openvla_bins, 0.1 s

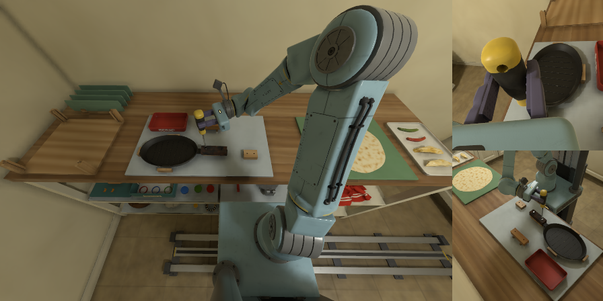R -92 -114 519, -95 31 -10, -31 -78 55, 32. Camera 590, 0 -56 -83

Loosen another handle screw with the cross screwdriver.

127 128 128 128 121 117 2
